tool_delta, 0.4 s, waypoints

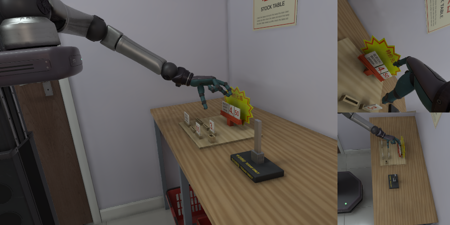R 180 244 924, 42 80 -42, 90 -35 24, 96, tips 15 -12 123, 24 102 126, 6 106 126, -10 40 66, -22 39 59. Camera 1141, -3 29 96, 99 10 0

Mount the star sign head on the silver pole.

R488517479506499496474t500520502i500488500m500484500r500500500l500500500
